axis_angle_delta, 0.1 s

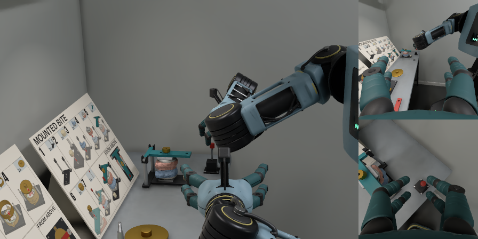R 227 -647 125, 21 -57 -80, -94 -33 -1, 32, tips 18 -24 131, 19 24 131, -19 24 131, -19 -24 131. L 450 42 299, -34 -94 -7, -94 34 0, 112, tips 19 66 131, 19 -66 131, -19 -66 131, -19 66 131. Base. Camera 754 843 679, -26 -92 -30, -96 28 -3

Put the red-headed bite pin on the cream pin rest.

right position: -1.4 -0.3 -1.1; rotation: -0.71 -0.19 0.67 6.5; index: 0.0 0.0 0.0; middle: 0.0 0.0 0.0; ring: 0.0 0.0 -0.1
left position: 0.0 0.0 0.0; rotation: -0.86 0.18 0.48 0.1
